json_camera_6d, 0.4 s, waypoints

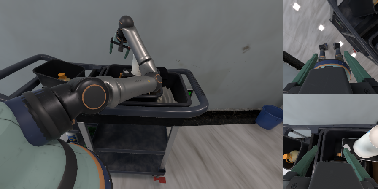R -143 -245 777, -32 31 90, 93 28 24, 80. L -501 -76 337, -5 79 61, 64 -44 63, 80. Camera 1408, 5 -79 -61
{"right": {"position": [-0.143, -0.245, 0.777], "rotation": [0.177, -0.910, 0.375, 0.929, 0.280, 0.242], "gripper": 0.080}, "left": {"position": [-0.501, -0.076, 0.337], "rotation": [-0.765, -0.424, 0.484, 0.641, -0.442, 0.627], "gripper": 0.080}}

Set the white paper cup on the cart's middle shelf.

{"right": {"position": [-0.087, -0.248, 0.756], "rotation": [0.243, -0.967, 0.080, 0.965, 0.233, -0.116], "gripper": 0.080}, "left": {"position": [-0.501, -0.076, 0.337], "rotation": [-0.765, -0.425, 0.484, 0.641, -0.442, 0.627], "gripper": 0.080}}
